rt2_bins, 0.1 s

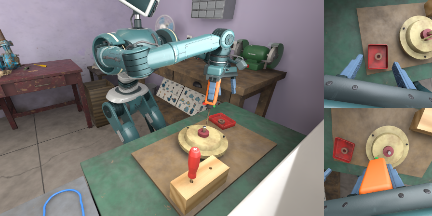R 501 -86 997, -1 0 -100, 15 -99 0, 42. L 504 113 938, 35 -27 -90, -62 -78 -1, 72. Base. Camera 709 -710 1272, -52 71 -48, 80 59 1

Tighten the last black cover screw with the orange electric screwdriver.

0 144 131 127 128 128 128 181 128 128 128 128 128 128 88 128 128 128
